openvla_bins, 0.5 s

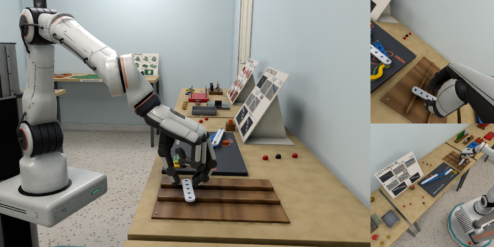R 2 133 836, 4 97 23, 100 -3 -1, 28, tips 21 42 176, 33 91 178, 9 91 178, -14 57 94, -30 55 84. Base. Camera 372, 1 -97 -24

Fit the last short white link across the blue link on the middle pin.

132 144 133 128 113 125 53 128 128 128 128 128 128 128 128 128 128 128 128 128 128 128 128 128 128
